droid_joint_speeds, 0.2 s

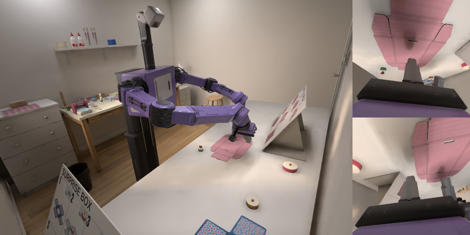R joints 81 31 86 77 -66 -59 -19, 622 -54 82, 21 49 -85, -95 29 -7, 0. L joints 66 34 102 84 -63 -74 -45, 539 35 58, -3 -56 -83, 95 -27 14, 0. Torso joints 749. Camera 666 -903 552, -43 82 -37, 90 43 -9

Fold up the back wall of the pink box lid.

[-0.03, -0.06, 0.00, -0.07, 0.04, 0.02, -0.08, 0.99, 0.00, 0.00, 0.00, -0.01, 0.01, 0.00, -0.01, 1.00, 0.000]
